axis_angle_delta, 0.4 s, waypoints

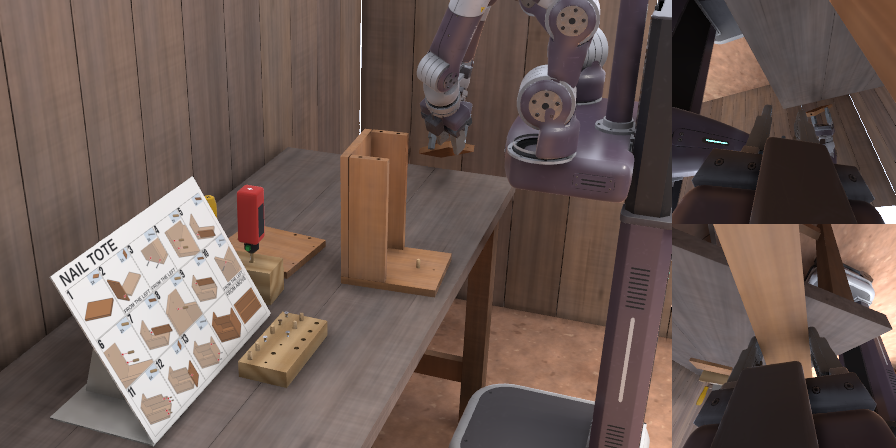R 384 -322 832, -2 46 -89, -86 -46 -22, 65. L 266 89 1000, 0 -57 -82, 90 -36 24, 34. Base. Camera -192 1885 1663, 34 -84 -42, -93 -37 0

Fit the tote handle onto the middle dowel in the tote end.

right position: -5.0 -1.0 0.2; rotation: 0.36 0.24 -0.90 16.5; gripper: 5.5
left position: -0.1 -7.8 -0.4; rotation: -0.13 -0.30 -0.94 26.1; gripper: 4.0
base: 0.0 0.0 0.0
